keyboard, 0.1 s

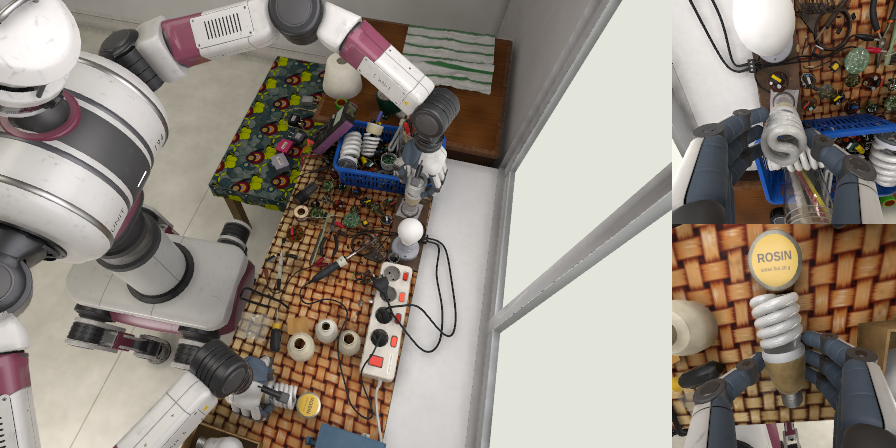R -178 920 100, 14 99 -4, -29 0 -96, 40, tips 0 -28 144, 23 29 147, 0 29 146, -23 26 146. L 177 802 555, 0 100 0, -91 0 41, 43, tips 0 31 145, 23 -24 146, 0 -30 147, -23 -24 146. Camera 947, -2 88 48, 100 2 0

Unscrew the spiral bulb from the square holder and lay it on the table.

R> r1 x15 L> q1 x15
